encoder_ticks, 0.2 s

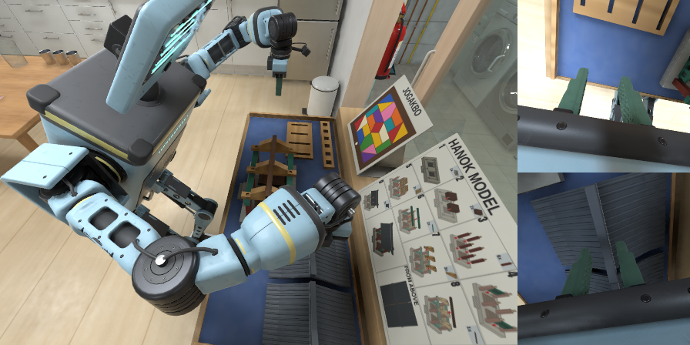R joints 128 24 -93 72 96 -92 -51, 617 -156 927, 0 0 -100, 99 15 0, 31. L joints 148 73 -91 118 109 -108 57, 402 363 1033, 0 0 -100, 15 -99 0, 39. Torso joints 350. Base. Camera 549 -438 1506, -18 62 -76, 96 27 -1
3508,2326,992,2864,3145,999,1467,31,3732,2875,1012,3393,3289,824,2698,39,350,0,0,2048

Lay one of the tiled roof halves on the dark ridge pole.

3499,2324,989,2866,3136,1005,1463,31,3732,2874,1012,3393,3289,824,2698,39,350,0,0,2048
